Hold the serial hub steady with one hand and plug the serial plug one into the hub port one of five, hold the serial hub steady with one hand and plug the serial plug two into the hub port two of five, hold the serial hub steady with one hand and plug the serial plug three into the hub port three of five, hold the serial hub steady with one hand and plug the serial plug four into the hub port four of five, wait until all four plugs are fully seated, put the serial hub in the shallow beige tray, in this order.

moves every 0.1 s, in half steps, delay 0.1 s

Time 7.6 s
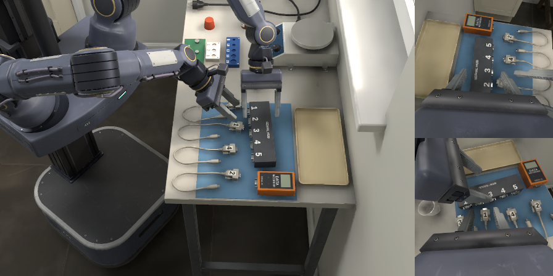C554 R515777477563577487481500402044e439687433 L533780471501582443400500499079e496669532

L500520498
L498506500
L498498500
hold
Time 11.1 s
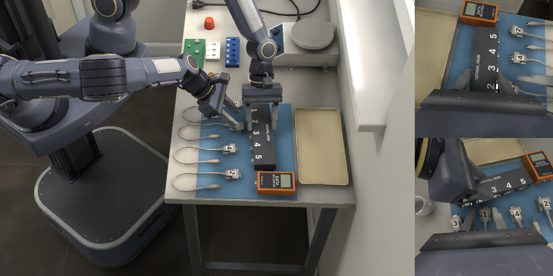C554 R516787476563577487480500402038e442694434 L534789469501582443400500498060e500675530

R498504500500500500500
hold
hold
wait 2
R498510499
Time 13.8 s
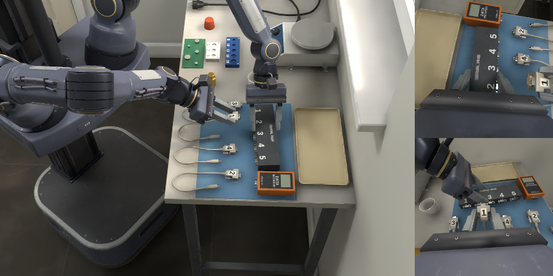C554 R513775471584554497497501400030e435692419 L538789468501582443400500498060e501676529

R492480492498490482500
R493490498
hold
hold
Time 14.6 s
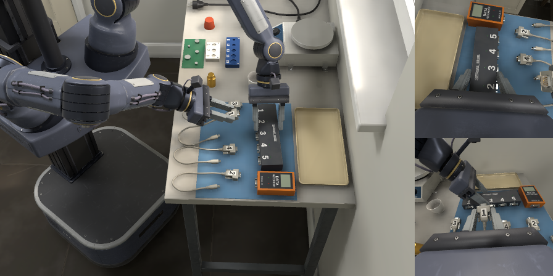C554 R514775474585553502502500400030e437691423 L538789468501582443400500498060e501676529

R524538550499500537500
R524534548500500535500
R519530537500500525500
R512532524500500516500
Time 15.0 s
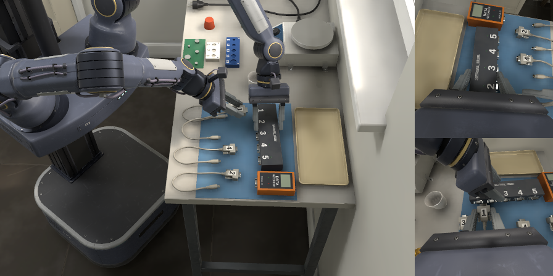C554 R520783484568573502502500400030e442689440 L539789468501582443400500498060e501676529

R507534511
R507532502
R502518500
hold
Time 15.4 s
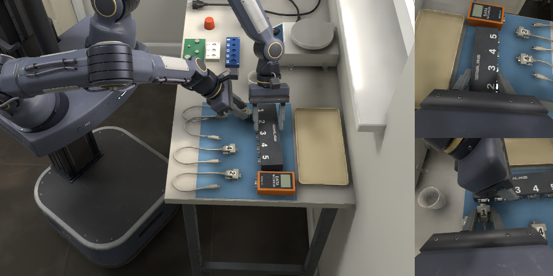C554 R523791486564577501502500400030e445694443 L539789469501582443400500498060e501676529

hold
R502498500
R506500499
R508500500
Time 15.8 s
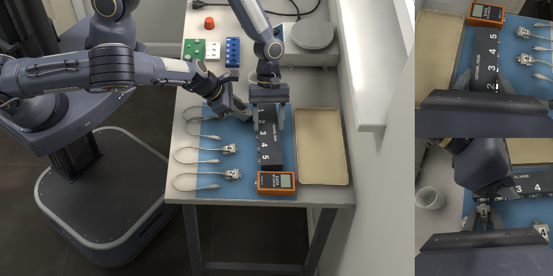C554 R523791486564577501502500400030e445694443 L539789469501582443400500498060e501676529

R510498500
R513498501 L494498501500498502500
R516498500 L487498499499494504500
R518498500 L483498498499492506500
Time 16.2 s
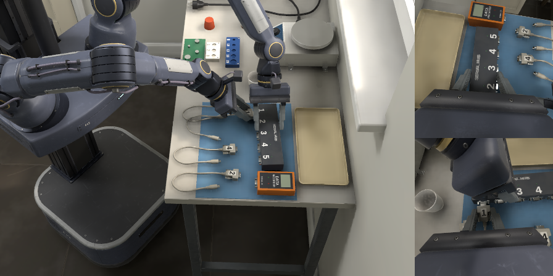C554 R525791486564577501502500400030e446695444 L539789469501582443400500498060e501676529

R520498497 L479498499499492506500
hold
L480504501
R515496494
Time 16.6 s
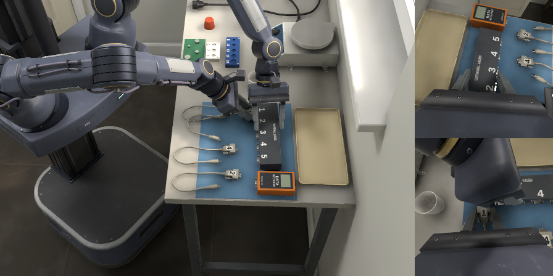C554 R526792487563578502503500400030e446696444 L539788468504582442400500494061e500676529

R511496495 L482506500
R505496495 L486506501501504504500
R497496495499502496500 L492506502500506502500
R488496495 L494504501502504501500
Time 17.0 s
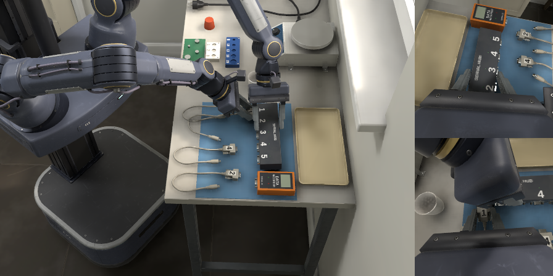C554 R527791487564577502503500400030e446695444 L539788469502582442400500496060e501676529

R485498495 L496500499502502500500
R489498497 L500498498
hold
hold
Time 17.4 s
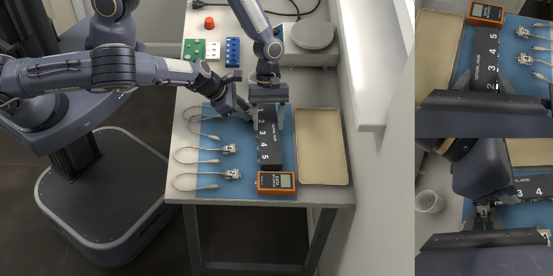C554 R525791486565576501502500400030e446695443 L538789469501582443400499498060e500676529

R494498499500502502515
R494498499500502502503
R494490499500500500500
R493470498
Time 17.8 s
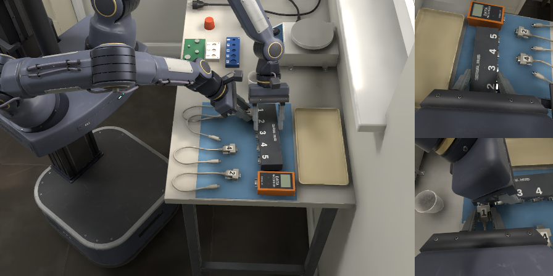C554 R525791486564577501502500400045e445694443 L539789469501582443400500498060e501676529

R488458486
R481458463
R476470436500504500505
R477488413500508500500
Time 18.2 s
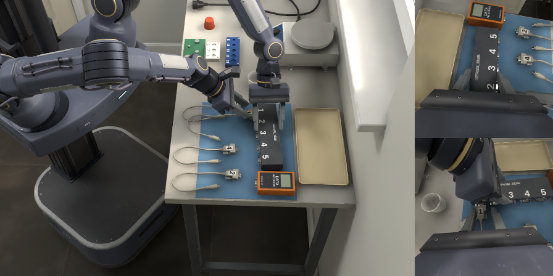C554 R522783481564576501502500400033e440687437 L539789469501582443400500498060e501676529

R478498398500510500500
R478504398500510500500
R476504399500510500500
R476504401500510500500
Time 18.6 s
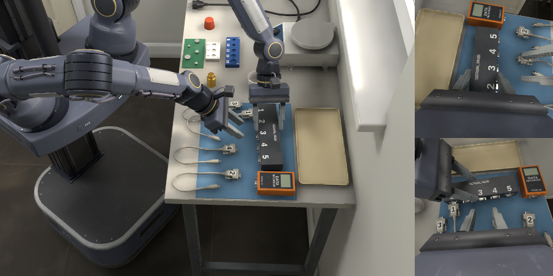C554 R518783459564577496494500400038e434684424 L539789469501582443400500498060e501676529

R480506406500510500500
R481512422500506500500
R483516436500504500500
R486518452
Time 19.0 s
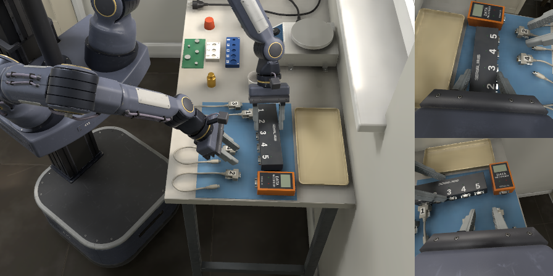C554 R514785440564577493488500401038e428685415 L539789469501582443400500498060e501676529

R491514469
R495506487
hold
hold
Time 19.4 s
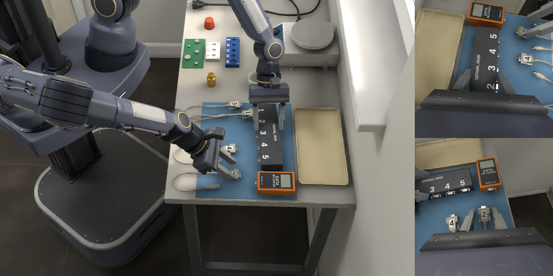C554 R512788434564577492488500401038e427687412 L539789469501582443400500498060e501676529

hold
R498510500
R498522500500498500500
R498524500
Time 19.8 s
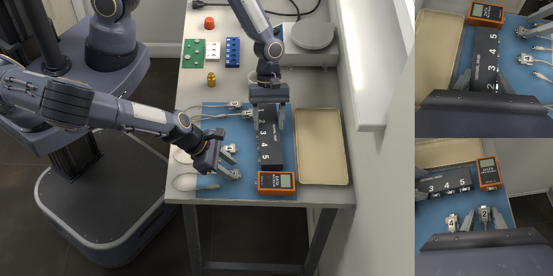C554 R512790434564577493488500401038e427689411 L539789469501582443400500498060e501676529

R498520500500498500500
R498512500
hold
hold
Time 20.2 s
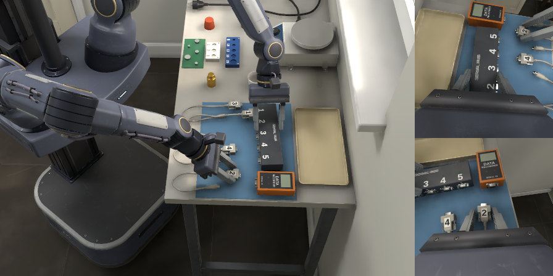C554 R512793434564577493489500401038e428692410 L539789469501582443400500498060e501676529

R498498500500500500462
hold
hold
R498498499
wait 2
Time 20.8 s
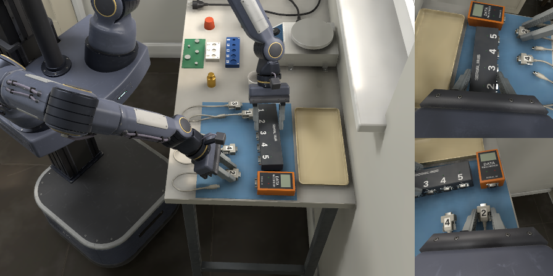C554 R512793434564577493489500401030e428691411 L539789469501582443400500498060e501676529

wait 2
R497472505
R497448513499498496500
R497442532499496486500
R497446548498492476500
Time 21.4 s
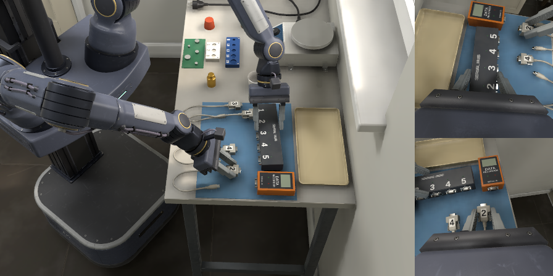C554 R512786436566575493490500400031e426687411 L539789469501582443400500498060e501676529

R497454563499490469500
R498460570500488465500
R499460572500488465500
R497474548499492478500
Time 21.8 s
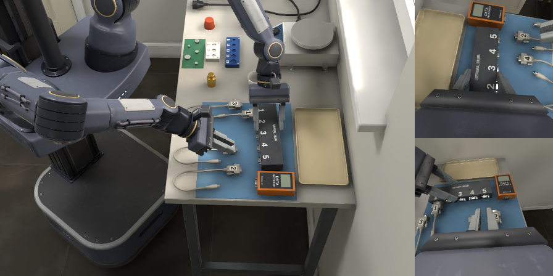C554 R512777450581558499498500400000e424695404 L539789469501582443400500498060e501676529

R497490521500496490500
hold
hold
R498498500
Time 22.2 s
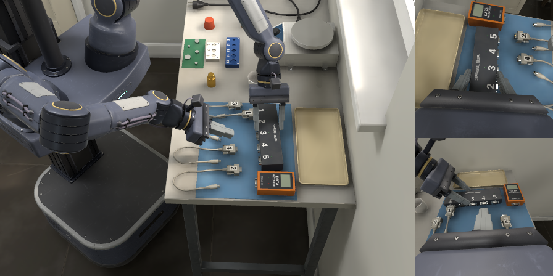C554 R512774455585552501501500400000e425697404 L539789469501582443400500498060e501676529

hold
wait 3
R499510486499500506538
R499522471500500516500
R501532461499500523500
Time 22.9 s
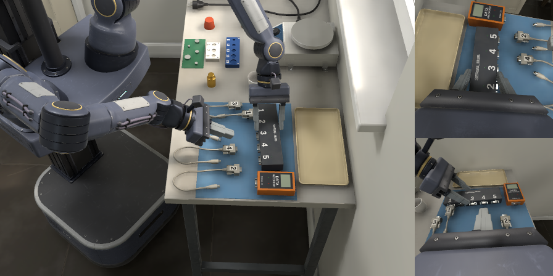C554 R512776452583556500501500400000e424695404 L539789469501582443400500498060e501676529

R501538452500500527500
R500538451501500529500 L498498500
R501534454500500525500
R500526465500500518500
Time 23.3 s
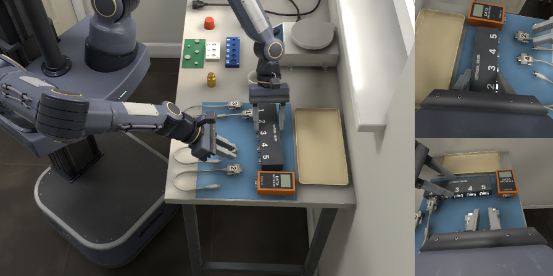C554 R513785442570571500501500400034e426688410 L539789469501582443400500498060e501676529

R499514478499500513500
R499506488499502506500
hold
hold
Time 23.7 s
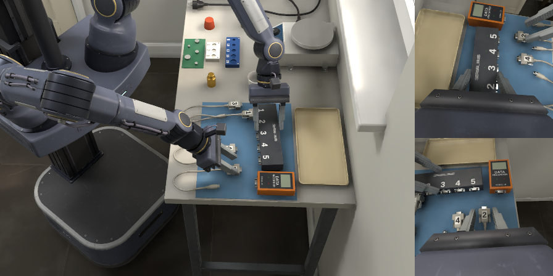C554 R513788438565576500500500400038e428685414 L539789469501582443400500498060e501676529

R496498501
R496500501
R498510500500502500500
R498522500500504500500
R498524500500504500500
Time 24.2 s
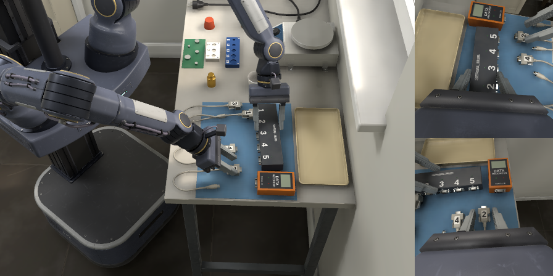C554 R513790438564577499499500400038e429688414 L539789469501582443400500498060e501676529

R498518499500504500500
R498510499
hold
hold
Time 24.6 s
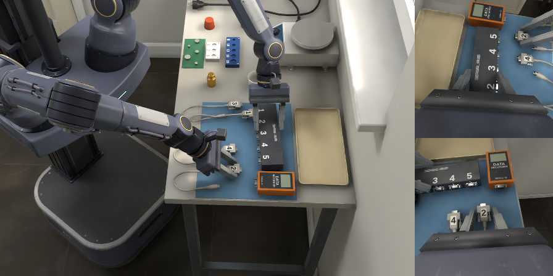C554 R513793438564577498497500400038e429691413 L539789469501582443400500498060e501676529

R498498500500500500462
hold
hold
hold
hold
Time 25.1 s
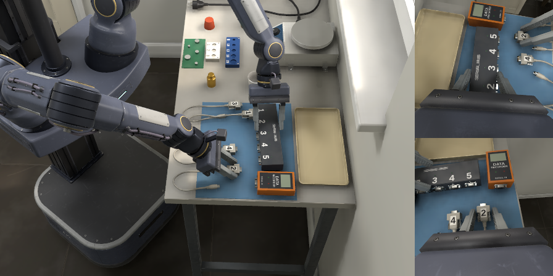C554 R513793438564577498497500400031e429690413 L539789469501582443400500498060e501676529

hold
hold
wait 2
R497474505
R497448511500500498500
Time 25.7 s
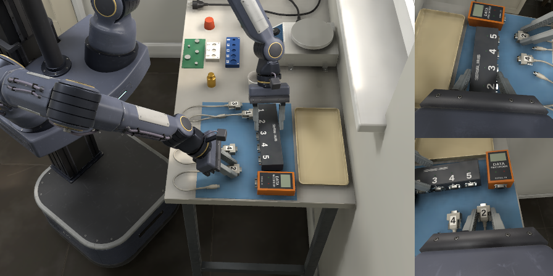C554 R513792438564577498497500400030e429689414 L539789469501582443400500498060e501676529

R496442526499498488500
R495448540498496476500
R496454550500496467500
R496458561500496465500
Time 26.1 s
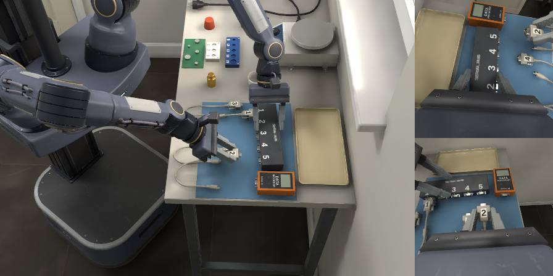C554 R512780446575566499499499400030e425689408 L539789469501582443400500498060e501677529

R497460563500496465500
R498464558500496467500
R496472544502496473500
R495480532502498481500
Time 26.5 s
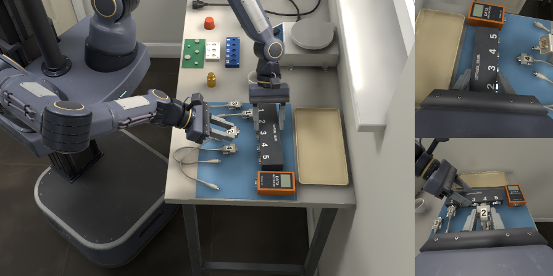C554 R512773458588547501502500400030e426699404 L539789469501582443400500498060e501676529

R495490515
R497496505500500498500
hold
hold
R507512513500500510500
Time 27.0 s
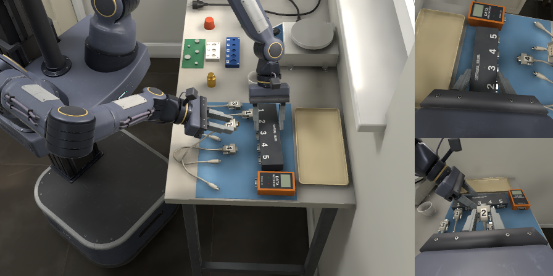C554 R512772460590544502502499400030e427701404 L539789469501582443400500498060e501676529

R517524527499500521500
R526532539499500529500
R527536543500500535500
R527538545501500537500
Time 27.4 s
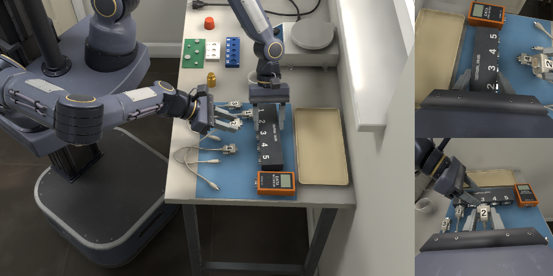C554 R516778466581559501502499400030e434696416 L539789469501582443400500498060e501676529

R525536543500500535500
R519532535500500527500e530484573
R513530521500500516500
R510534508
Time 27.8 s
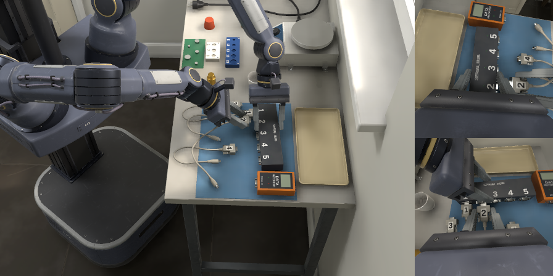C554 R522786475566575501502500400030e441693431 L539789469501582443400500498060e501676529

R507532502500500502500
R502518500
R498504500
hold
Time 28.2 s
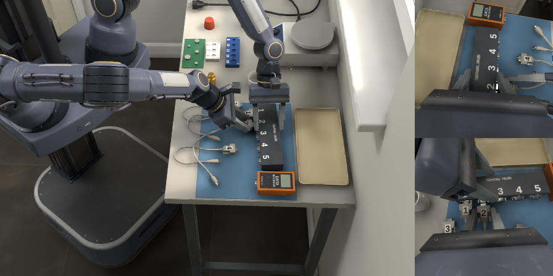C554 R524791475564577502503500400030e443697432 L539789469501582443400500498060e501676529

hold
hold
R500498500
R504498499
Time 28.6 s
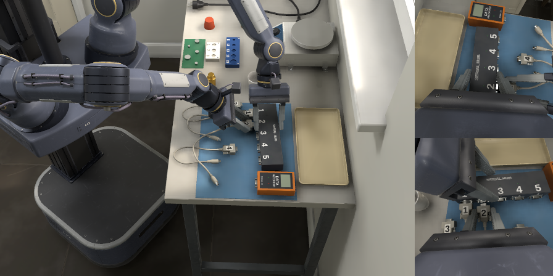C554 R524791476564577502503500400030e443697432 L539789469501582443400500498060e501676529

R506498501
R508498500
R512498499 L494498499500500502500
R518498500 L487498499
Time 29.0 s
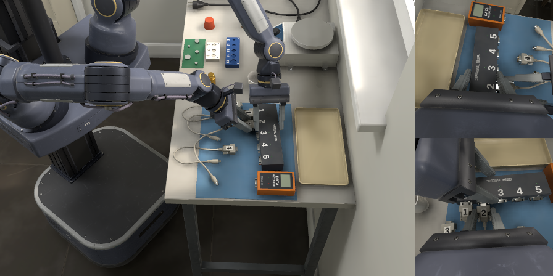C554 R525792476564577502503500400030e443697433 L539789469501582443400500498060e501677529

R520498499 L481498498499498506500
R520498497 L477498497
R518498498 L474500496500500508500
hold
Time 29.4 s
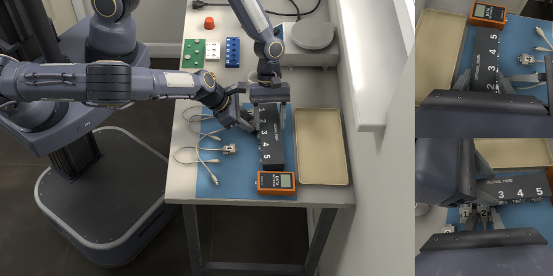C554 R527792476563578502503500400030e444697434 L539788469503582443400501496060e500676529

hold
L477502497
R505496497 L481502498499502506500
R499496496 L487502497500504502500
